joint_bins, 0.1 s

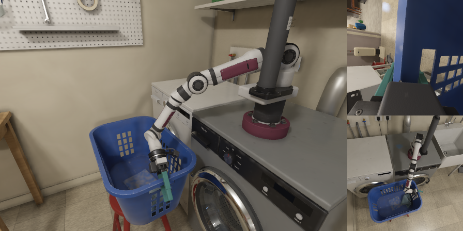R joints -64 103 46 32 79 -86, 12 435 672, -78 10 -62, 62 3 -78, 38. Camera -406 625 1219, 80 -41 -43, -46 -89 0

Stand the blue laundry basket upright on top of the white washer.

126 121 136 128 116 132 88
